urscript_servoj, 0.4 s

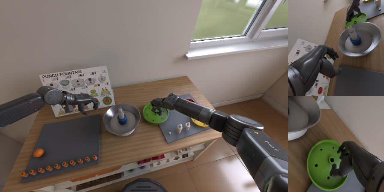R joints 56 25 -80 69 47 -40 25, 569 -83 794, 0 0 -100, 87 49 0, 26, tips 16 18 107, 17 75 107, 6 43 74, -10 41 66, -21 39 60. L joints 61 68 -76 98 86 -42 -15, 476 307 923, 0 0 -100, -76 65 0, 38, tips 15 -20 124, 24 -73 125, 6 -73 125, -10 -41 66, -22 -39 60. Torso joints 365. Base. Head 0 46. Camera 75 2 1459, 69 0 -72, 0 -100 0
servoj([0.9808, 0.4277, -1.3956, 1.2027, 0.8229, -0.6937, 0.4322]) # right
rq_move(186) # right
set_thumb([0.016, 0.018, 0.107]) # right
set_index([0.017, 0.075, 0.107]) # right
set_middle([0.006, 0.043, 0.074]) # right
set_ring([-0.010, 0.041, 0.066]) # right
set_little([-0.021, 0.039, 0.060]) # right
servoj([1.0710, 1.1783, -1.3261, 1.7108, 1.5080, -0.7402, -0.2548]) # left
rq_move(153) # left
set_thumb([0.015, -0.020, 0.124]) # left
set_index([0.024, -0.073, 0.125]) # left
set_middle([0.006, -0.073, 0.125]) # left
set_ring([-0.010, -0.041, 0.066]) # left
set_little([-0.022, -0.039, 0.060]) # left
set_torso([0.365])
set_base([0.000, 0.000, 0.0000])
set_head([0.0006, 0.7999])

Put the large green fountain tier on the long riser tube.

servoj([0.9595, 0.3889, -1.4309, 1.1006, 0.8517, -0.6100, 0.3936]) # right
rq_move(202) # right
set_thumb([0.017, 0.023, 0.107]) # right
set_index([0.017, 0.070, 0.107]) # right
set_middle([0.006, 0.044, 0.074]) # right
set_ring([-0.010, 0.041, 0.065]) # right
set_little([-0.021, 0.039, 0.059]) # right
servoj([1.0704, 1.1781, -1.3264, 1.7106, 1.5076, -0.7394, -0.2548]) # left
set_thumb([0.015, -0.019, 0.124]) # left
set_index([0.024, -0.074, 0.125]) # left
set_ring([-0.010, -0.041, 0.065]) # left
set_little([-0.021, -0.039, 0.060]) # left
set_base([0.000, 0.000, -0.0002])
